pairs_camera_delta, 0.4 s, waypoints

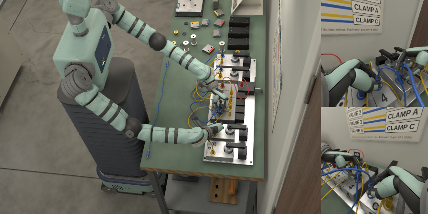R 263 80 1811, 7 -16 98, 99 -11 -9, 1, tips 13 31 105, 13 51 106, 6 38 53. L 290 20 1853, -10 98 19, -95 -15 26, 1, tips 13 -30 105, 13 -51 106, 6 -37 53. Base. Camera 1615, -13 -58 -80

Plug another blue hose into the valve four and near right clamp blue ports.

R: position x=+1 y=+1 z=+1 rotation rx=+0.0 ry=-0.2 rz=+0.2 grip=-1 thumb thumb_x=+2 thumb_y=+25 thumb_z=-12 index index_x=+4 index_y=-25 index_z=-12 middle middle_x=+0 middle_y=+0 middle_z=+0 | L: position x=+2 y=+1 z=+1 rotation rx=+0.1 ry=-0.2 rz=+0.2 grip=-1 thumb thumb_x=+3 thumb_y=-24 thumb_z=-11 index index_x=+5 index_y=+25 index_z=-11 middle middle_x=-1 middle_y=-1 middle_z=-1
